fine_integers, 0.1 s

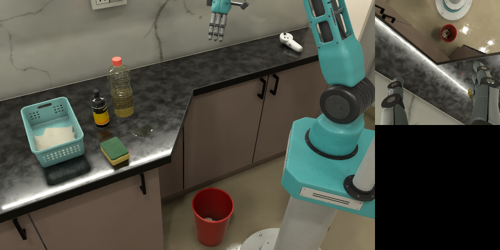R 464 -241 1112, 0 0 -100, 0 100 0, 106, tips 0 -64 122, 19 62 123, 0 62 123, -19 62 123. Camera 207 900 1652, 24 -72 -65, -95 -32 1
46391,-24139,111167,-2,-31411,-17,10590,0,-6376,12190,1934,6235,12329,0,6235,12329,-1935,6235,12329

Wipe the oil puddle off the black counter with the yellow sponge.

47211,-22484,110667,-274,-31410,-17,10016,0,-5676,12190,1935,5535,12329,0,5535,12329,-1935,5535,12329
